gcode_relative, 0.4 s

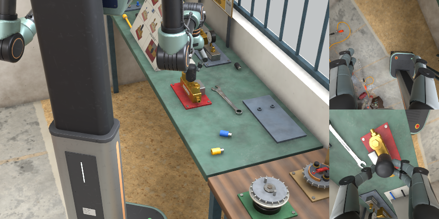R 368 -249 128, 0 0 -100, -17 99 0, 31, tips 0 -25 144, 12 24 146, -12 23 146. L 332 269 195, 25 8 -97, -1 -100 -8, 126, tips 0 75 145, 12 -74 147, -12 -74 147. Base. Camera -1138 -524 1043, 78 20 -59, 24 -97 -1

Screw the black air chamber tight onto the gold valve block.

T1 G91 G1 X0.6 Y-0.6 Z0.0 A0.0 B0.2 C-47.5 S16.2
T1 M100 (thumb) 0.0 -2.3 1.6
T1 M100 (index) 0.0 0.9 1.0
T1 M100 (middle) 0.0 1.9 0.6
